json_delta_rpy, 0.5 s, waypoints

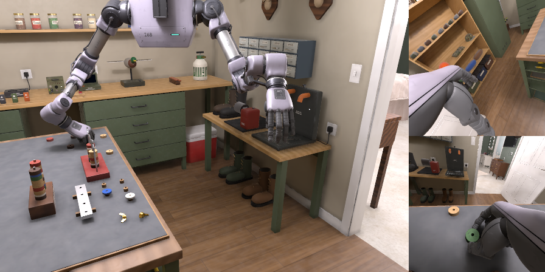R 142 -394 27, -42 -4 -90, -2 100 -4, 16, tips 15 25 124, 22 68 126, 5 43 75, -11 40 66, -27 38 59. L 592 425 254, 0 0 -100, -100 0 0, 96, tips 15 12 123, 26 -105 124, 5 -106 125, -16 -106 122, -40 -102 103. Base. Camera 1496 253 584, -93 -4 -36, -5 100 0

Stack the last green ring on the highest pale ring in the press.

{"right": {"position": {"x": 7.4, "y": -0.4, "z": 11.2}, "grip": 0.00, "thumb": {"thumb_x": 0.9, "thumb_y": 10.6, "thumb_z": -2.1}, "index": {"index_x": -1.1, "index_y": -10.2, "index_z": -2.9}, "middle": {"middle_x": 0.0, "middle_y": 0.1, "middle_z": -4.8}, "ring": {"ring_x": 0.0, "ring_y": 0.0, "ring_z": -4.5}, "little": {"little_x": 0.0, "little_y": 0.0, "little_z": -3.4}}, "left": {"position": {"x": 0.0, "y": 0.0, "z": 0.1}}, "base": {"forward": 0.1, "left": 0.2, "turn_left": 0.0}}
